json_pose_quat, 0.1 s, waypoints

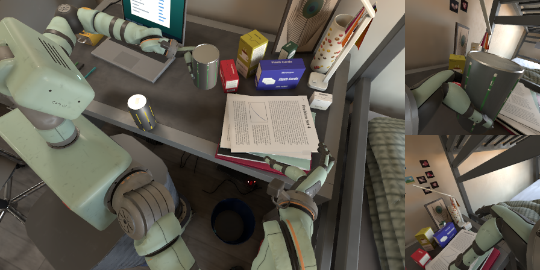R 331 -431 1204, 60 67 -44, 76 -64 6, 81, tips 13 -21 98, 18 99 99, 3 99 99. L 521 -33 1048, -15 -81 -56, -98 19 0, 81, tips 12 9 104, 17 -87 105, 3 -85 105. Camera 65 -401 1645, 36 30 -88, 62 -79 -2
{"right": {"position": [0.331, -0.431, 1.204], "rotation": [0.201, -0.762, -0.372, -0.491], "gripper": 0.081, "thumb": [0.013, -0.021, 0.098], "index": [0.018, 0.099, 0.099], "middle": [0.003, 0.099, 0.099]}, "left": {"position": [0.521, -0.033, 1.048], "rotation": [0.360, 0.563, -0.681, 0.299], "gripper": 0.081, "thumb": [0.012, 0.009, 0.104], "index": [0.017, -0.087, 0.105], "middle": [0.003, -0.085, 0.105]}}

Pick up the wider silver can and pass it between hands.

{"right": {"position": [0.321, -0.421, 1.220], "rotation": [0.194, -0.778, -0.374, -0.466], "thumb": [0.013, -0.021, 0.097], "index": [0.018, 0.099, 0.098]}, "left": {"position": [0.477, -0.121, 1.067], "rotation": [0.369, 0.542, -0.698, 0.288], "gripper": 0.068, "thumb": [0.016, -0.033, 0.105], "index": [0.017, -0.058, 0.108], "middle": [0.003, -0.072, 0.106]}}
